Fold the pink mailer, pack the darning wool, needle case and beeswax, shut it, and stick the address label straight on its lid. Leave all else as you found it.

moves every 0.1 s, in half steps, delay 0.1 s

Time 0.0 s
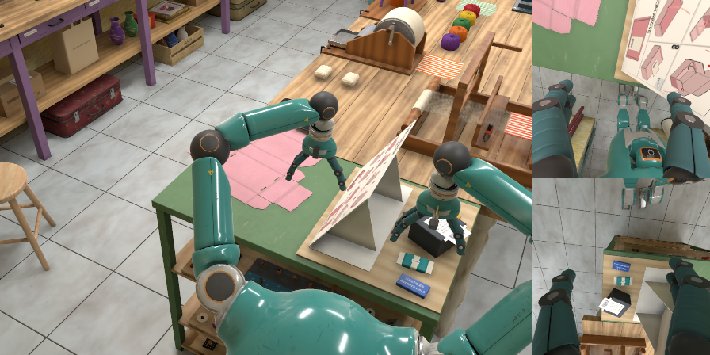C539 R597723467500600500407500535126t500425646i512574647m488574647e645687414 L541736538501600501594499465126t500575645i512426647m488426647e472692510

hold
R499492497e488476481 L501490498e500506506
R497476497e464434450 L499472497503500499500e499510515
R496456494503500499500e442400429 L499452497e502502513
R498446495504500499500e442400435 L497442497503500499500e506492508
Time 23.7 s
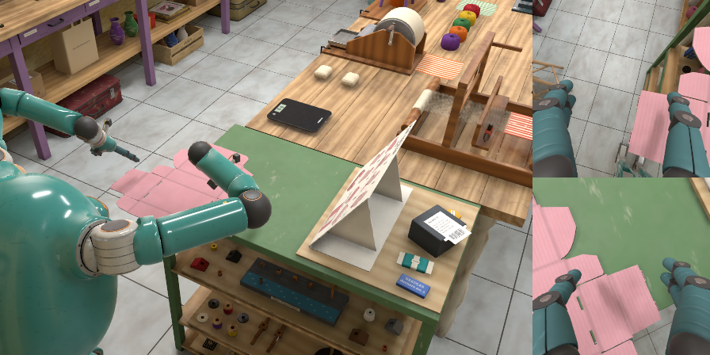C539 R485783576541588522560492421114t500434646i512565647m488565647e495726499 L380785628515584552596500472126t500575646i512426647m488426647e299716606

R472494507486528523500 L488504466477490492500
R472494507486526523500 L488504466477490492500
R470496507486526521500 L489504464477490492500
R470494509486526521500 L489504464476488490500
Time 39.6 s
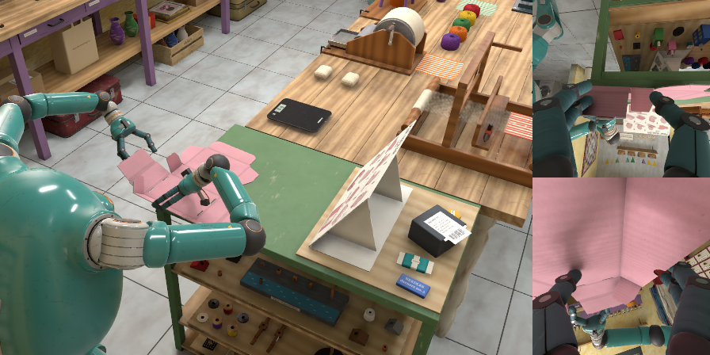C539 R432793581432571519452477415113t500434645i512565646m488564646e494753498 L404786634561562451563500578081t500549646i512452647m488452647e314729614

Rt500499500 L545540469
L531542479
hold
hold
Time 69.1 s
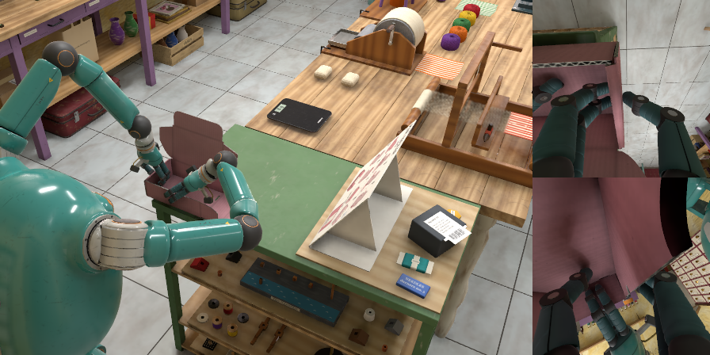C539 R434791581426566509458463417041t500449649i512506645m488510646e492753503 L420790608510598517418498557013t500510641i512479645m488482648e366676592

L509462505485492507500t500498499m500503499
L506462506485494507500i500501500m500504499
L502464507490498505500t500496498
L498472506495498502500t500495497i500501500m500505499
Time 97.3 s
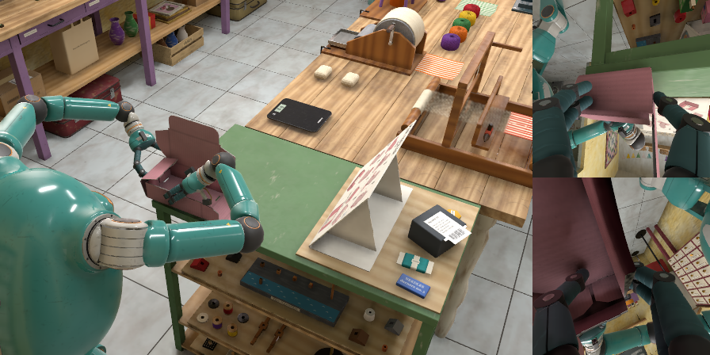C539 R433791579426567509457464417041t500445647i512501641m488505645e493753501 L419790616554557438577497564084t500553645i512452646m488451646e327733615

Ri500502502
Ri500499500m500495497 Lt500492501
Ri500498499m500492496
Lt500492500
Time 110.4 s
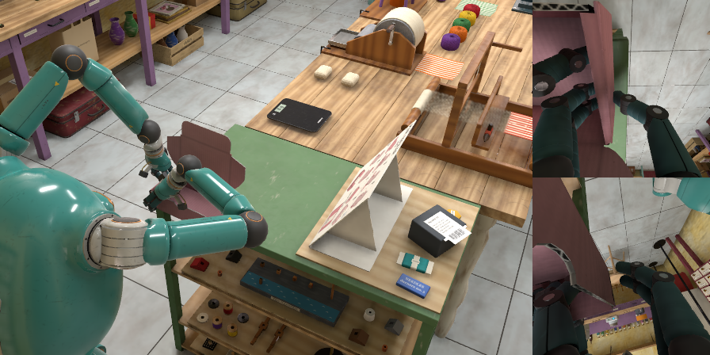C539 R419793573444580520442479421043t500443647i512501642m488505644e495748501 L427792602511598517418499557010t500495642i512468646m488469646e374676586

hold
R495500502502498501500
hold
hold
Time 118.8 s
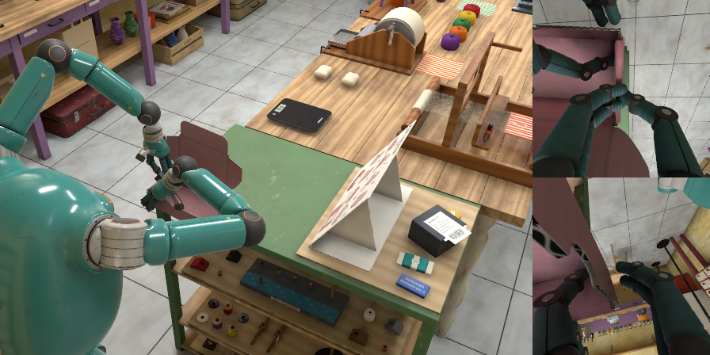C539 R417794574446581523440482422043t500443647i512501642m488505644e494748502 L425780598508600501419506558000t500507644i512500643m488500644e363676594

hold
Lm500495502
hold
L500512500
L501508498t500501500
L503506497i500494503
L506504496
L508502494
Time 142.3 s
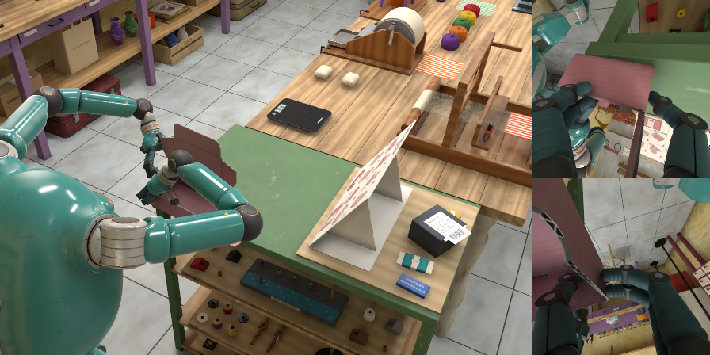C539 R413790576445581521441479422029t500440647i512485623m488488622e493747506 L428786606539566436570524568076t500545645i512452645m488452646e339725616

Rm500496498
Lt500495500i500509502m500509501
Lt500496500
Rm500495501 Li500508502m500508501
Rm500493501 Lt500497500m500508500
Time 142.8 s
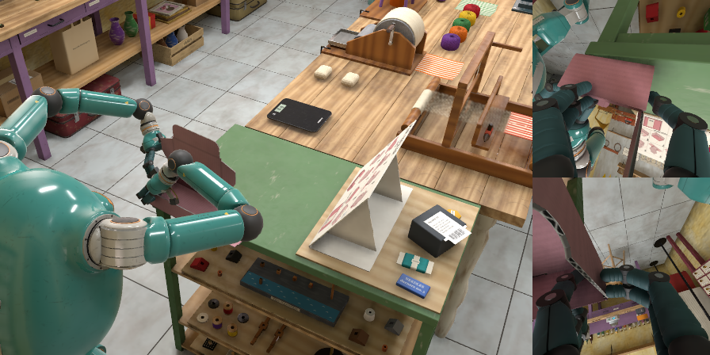C539 R413790576445581521441479422029t500439647i512485623m488487622e493747506 L428786606539566436570524568075t500544645i512452645m488452646e340725616

Rm500492499 Li500508501
R493498508m500492498 Lt500496500
R492500510m500494496
R490504509m500498495
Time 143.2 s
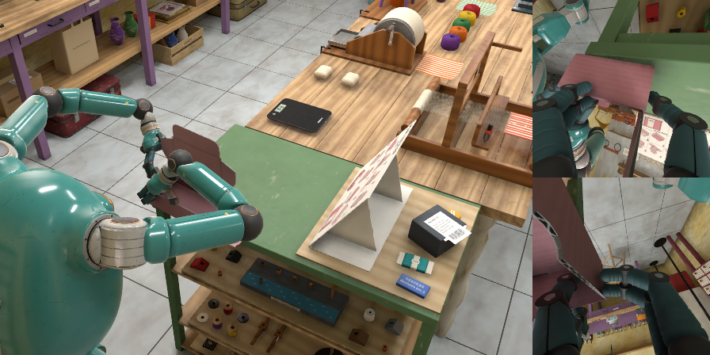C539 R413790576445581521441479422027t500439646i512485623m488482625e493747506 L428787606539566436570524568076t500545645i512452645m488452646e340725615

R492508510
R492510510
R490512509 Lt500497500
R490516509m500501500
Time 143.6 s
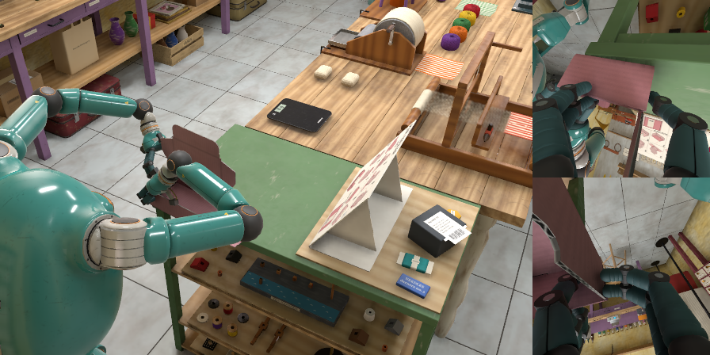C539 R413790576446581522440481423027t500440646i512485623m488484623e493747506 L428787606539567437570523568075t500545645i512452645m488452646e340725615

R490518509m500502500 Lt500498500i500507502m500507501
R491518507m500503500
R489514507
R489512507 Lt500497500i500508502
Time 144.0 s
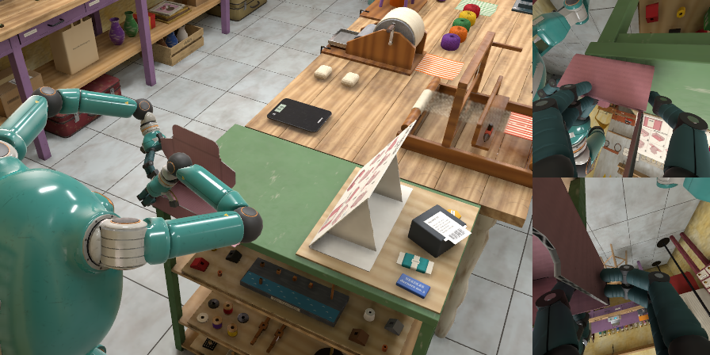C539 R413793576446581523439481423028t500441646i512485623m488486623e492749505 L429787606539566436570524568076t500545645i512452645m488452646e340725616

Rm500499500 Lt500496500i500509502m500508500
Rm500497500 Lm500509500
Rm500495500
R490504505m500493500 Lm500508500
R492500504m500493499 L499534497
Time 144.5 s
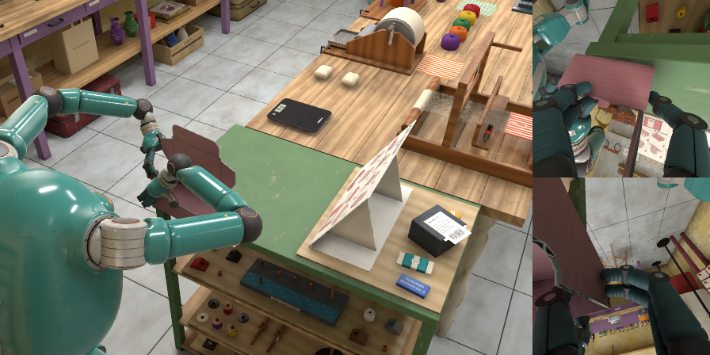C539 R413793576446581523440481423028t500440646i512485623m488485624e492749505 L428787606539566436570524568075t500545645i512452645m488452646e340725615

R494496504m500494497 L499536497
R496490505m500496495 Li500508502
R495486507m500499494 L497538497
R493486508 Lt500497500
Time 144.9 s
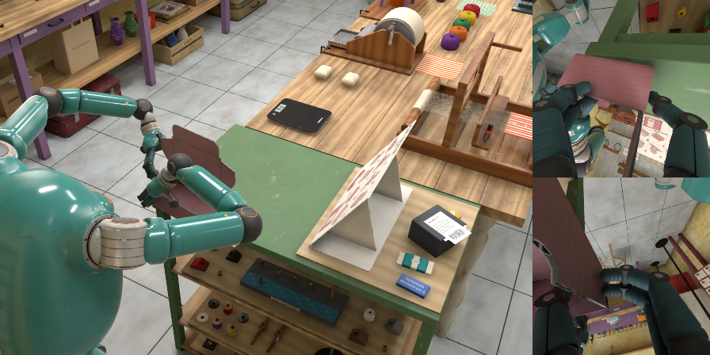C539 R413792576445581521440480422028t500439646i512485623m488483624e492748506 L429787606539566436570524568076t500544645i512451645m488452646e340726615

R492490510 L497540497
R490496511
R490500511m500501501
R490504509m500502502
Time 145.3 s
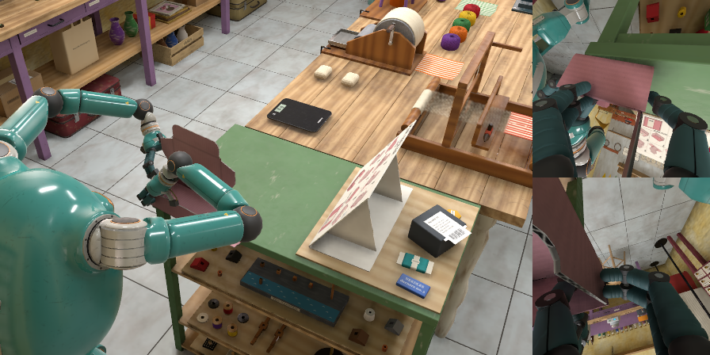C539 R413792576445581521440479423028t500440647i512485623m488484622e492748506 L429787606539566436570524568076t500544645i512451645m488452646e340726615

R490508509m500502503
R489512509
R489514507m500500502
Rm500499500
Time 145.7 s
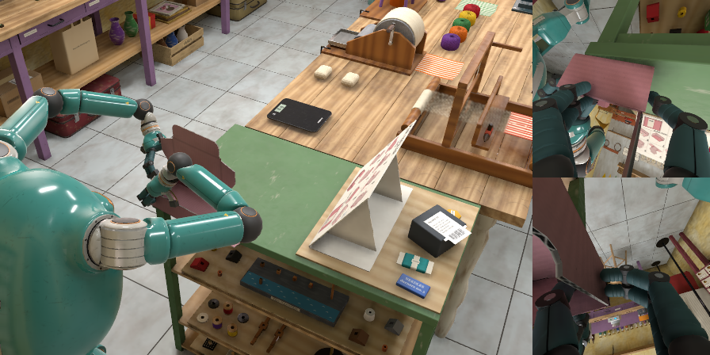C539 R413793576446581522439481423028t500441646i512485623m488486624e492749506 L429787606539566436570524568076t500544645i512451645m488452646e340726615

Rm500498498
Rm500497496
Rm500496494
Rm500495493
Rm500495493
hold
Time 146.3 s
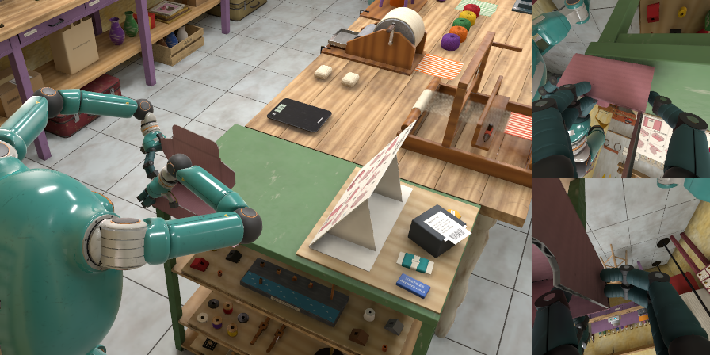C539 R413793576446581523439481423028t500440646i512485623m488485622e492749506 L429787606539566436570524568076t500544645i512451645m488452646e340726615

hold
R494506506m500495496
R497506503
R499506502 L497532497
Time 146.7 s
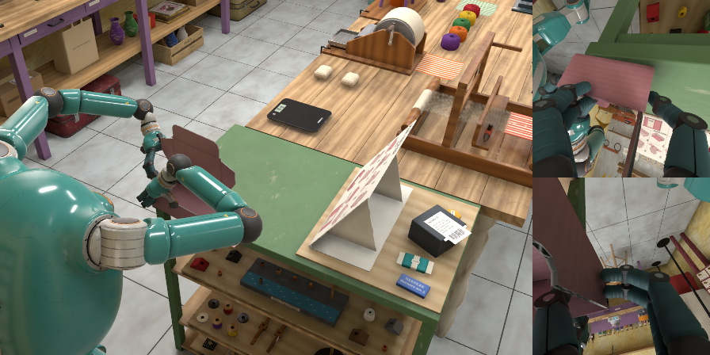C539 R413793576446581523440482422028t500440646i512485623m488484622e492749505 L429787606539566436569524568076t500544645i512451645m488452646e340726615

R499508502 L497522497
R499510502 L499514497
R499510502m500501501 L499506497
R500512500m500502502 L501500498
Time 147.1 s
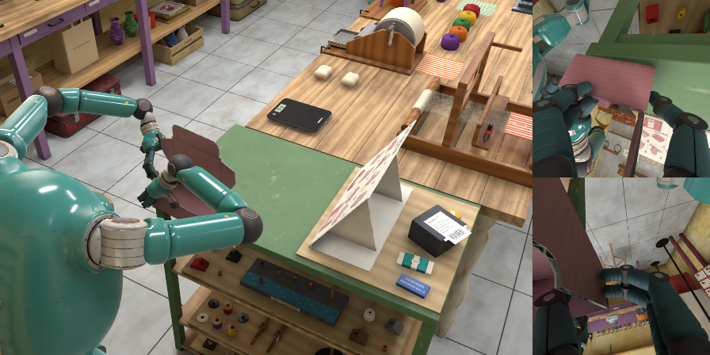C539 R413793576445581523441482421027t500440646i512485623m488484622e493749505 L428786605539567437570523568075t500546646i512454645m488454646e339725616

L502494501t500494500i500507501
R499512497m500501502 L504494501
Rm500500501 Lt500494500
Rm500498500 L503500499t500496500i500505500
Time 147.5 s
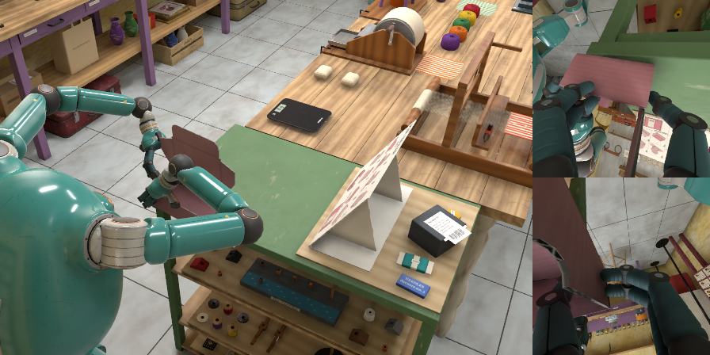C539 R414793576445580523441482421027t500441646i512485623m488486625e493749504 L428785606539568438570521568071t500545646i512455646m488459646e338724616

Lt500498499i500504500m500500501
Li500503500m500499500
Lt500499500
Rt500501500i500506508m500506508 Li500502500
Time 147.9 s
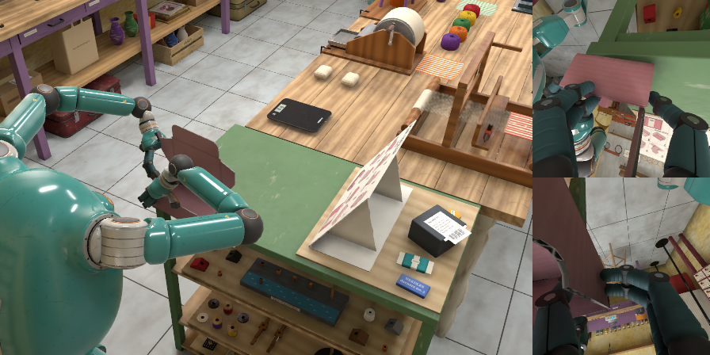C539 R414793576445580523442482421027t500441646i512485623m488485624e493749504 L428785606540568438570521568071t500545645i512456646m488459647e338724616

Ri500515512m500516512 Lm500499500
Ri500516512m500516512 Lt500499500m500499500
Rt500500501i500517511m500517511
Rt500500501i500518509m500519509
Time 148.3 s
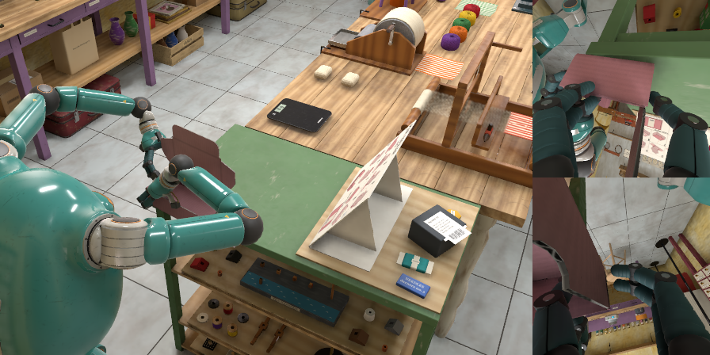C539 R414793576445580523442482421042t500441646i512500635m488501637e493749504 L428785606540568439570521568072t500546646i512456646m488458646e338724616

Ri500519508m500519508
Ri500520507m500520506
Ri500520506m500519504 Lm500499500
Ri500520503m500518502
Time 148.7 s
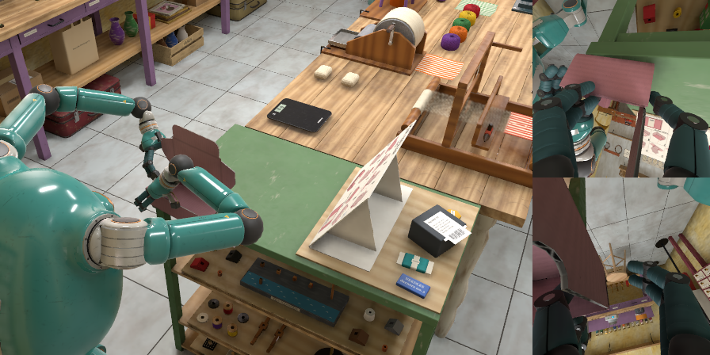C539 R414793576445580523442482421063t500443647i512522645m488523646e493749504 L428785606540568439570521568072t500546646i512456646m488458646e338724616

Ri500515502m500514501
Ri500510500m500509500
hold
hold
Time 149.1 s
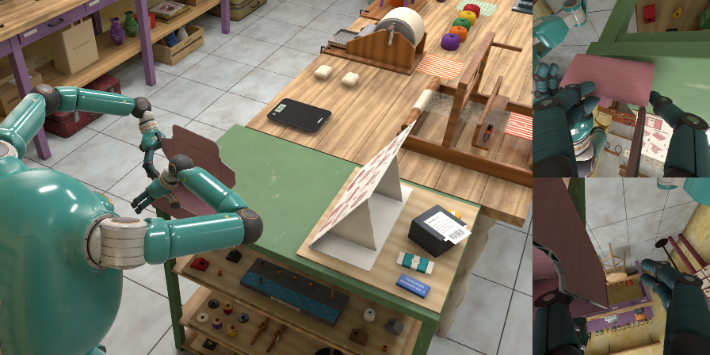C539 R414793576445580522442482421077t500443647i512537647m488537647e493749504 L428785606540568439570521568072t500546646i512456646m488458646e338724616

R501504498 L507494511
R501498498 L507488522
R503492499 L495486532i500500501m500499500
R503490499 L477488536t500501500i500499500m500498500
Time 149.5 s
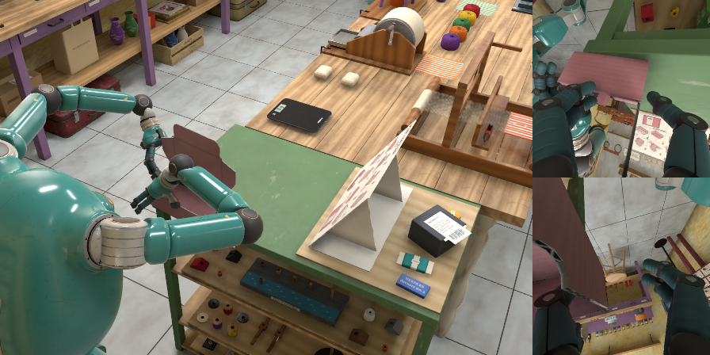C539 R414793575444580521442481421079t500442647i512538646m488537647e493749505 L428783609540568438570521569071t500545645i512457646m488457646e339723616

R506490496 L465488539
R506494494 L464490536i500499500
L478494522
R503500499 L491500507
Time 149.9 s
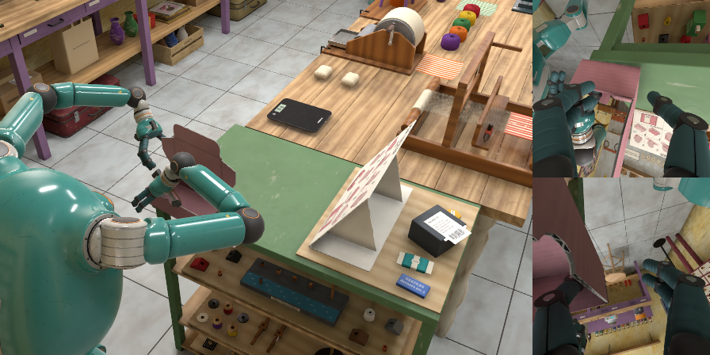C539 R415791575444580521442480421079t500442647i512538646m488537647e494748504 L422781616541568439570521569073t500546645i512456647m488456646e335722616

hold
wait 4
L501502498
hold
hold
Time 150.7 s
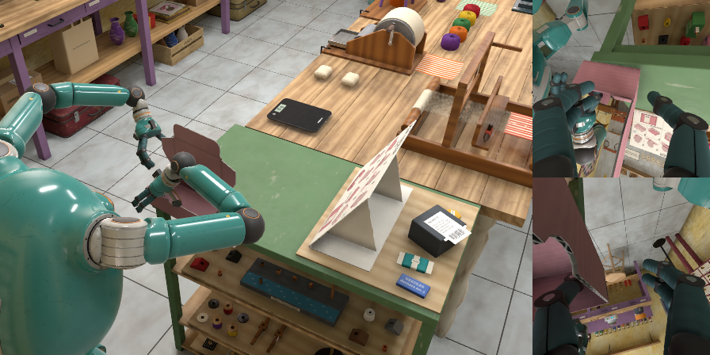C539 R415791575444580521442480421079t500442647i512538646m488537647e494748504 L422781616540568439570521569073t500546645i512455647m488456646e335723616

hold
L498498495502488507500t500495500i500505500m500505500
L497494490501474515500
L496490488502468518500t500495500i500505500m500505500
L496492486502468518500t500495500i500505500m500505500
